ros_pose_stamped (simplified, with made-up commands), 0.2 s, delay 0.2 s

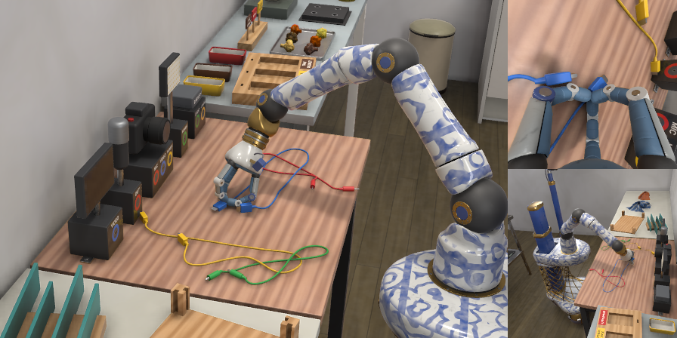R 611 -92 9, 31 50 -81, 95 -10 30, 1, tips 0 -10 132, 6 3 130, -8 5 132. Base. Camera 176 1529 989, 20 -86 -47, -97 -24 3
pose: {position: {x: 0.6112, y: -0.0916, z: 0.0088}, orientation: {x: -0.679, y: -0.665, z: -0.301, w: 0.077}}
gripper: {position: 0.0012}
thumb: {thumb_x: 0.0000, thumb_y: -0.0104, thumb_z: 0.1317}
index: {index_x: 0.0058, index_y: 0.0028, index_z: 0.1296}
middle: {middle_x: -0.0076, middle_y: 0.0048, middle_z: 0.1320}
base: {forward: 0.0000, left: 0.0000, turn_left: 0.000}

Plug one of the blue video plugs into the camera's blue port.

pose: {position: {x: 0.6108, y: -0.0916, z: 0.0123}, orientation: {x: -0.679, y: -0.665, z: -0.301, w: 0.077}}
gripper: {position: 0.0000}
thumb: {thumb_x: 0.0000, thumb_y: -0.0030, thumb_z: 0.1271}
index: {index_x: -0.0013, index_y: -0.0012, index_z: 0.1247}
middle: {middle_x: 0.0034, middle_y: -0.0021, middle_z: 0.1240}
